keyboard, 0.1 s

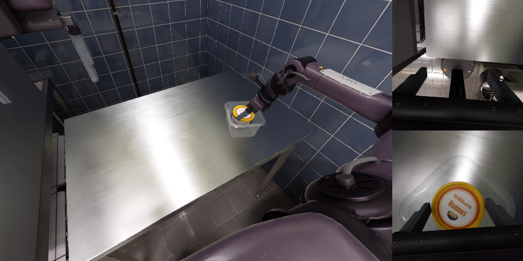R 219 496 580, -40 87 30, 59 0 80, 98. L -229 141 234, 0 100 0, 87 0 49, 110. Camera 601, 0 73 68, 100 0 0

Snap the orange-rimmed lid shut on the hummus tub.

R> a2 f1 w1 x8
